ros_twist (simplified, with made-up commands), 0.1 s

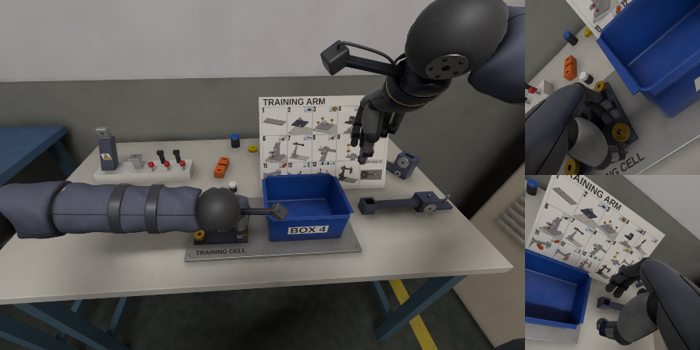R 430 -280 292, 0 0 -100, 90 -43 0, 38, tips 15 20 124, 23 73 125, 6 73 125, -10 40 66, -21 39 59. L 479 -47 53, 0 -1 -100, -97 25 0, 35, tips 15 -22 124, 24 -72 126, 6 -72 125, -10 -41 66, -21 -40 59. Base. Head -13 40. Camera 132 -20 521, 74 -18 -64, -23 -97 0

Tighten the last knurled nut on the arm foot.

right_twist: {linear: {x: 0.000, y: 0.000, z: 0.000}, angular: {x: 0.00, y: 0.00, z: 0.00}}
right_gripper: {position: 0.038}
right_thumb: {thumb_x: 0.000, thumb_y: 0.000, thumb_z: 0.000}
right_index: {index_x: 0.000, index_y: 0.000, index_z: 0.000}
right_middle: {middle_x: 0.000, middle_y: 0.000, middle_z: 0.000}
right_ring: {ring_x: 0.000, ring_y: 0.000, ring_z: 0.000}
right_little: {little_x: 0.000, little_y: 0.000, little_z: 0.000}
left_twist: {linear: {x: -0.001, y: 0.003, z: 0.005}, angular: {x: 0.02, y: 0.01, z: 1.90}}
left_gripper: {position: 0.035}
left_thumb: {thumb_x: 0.000, thumb_y: 0.000, thumb_z: 0.000}
left_index: {index_x: 0.000, index_y: 0.000, index_z: 0.000}
left_middle: {middle_x: 0.000, middle_y: 0.000, middle_z: 0.000}
left_ring: {ring_x: 0.000, ring_y: 0.000, ring_z: 0.000}
left_little: {little_x: 0.000, little_y: 0.000, little_z: 0.000}
cmd_vel: {linear: {x: 0.000, y: 0.000}, angular: {z: 0.00}}
head: {pan: 0.00, tilt: 0.00}
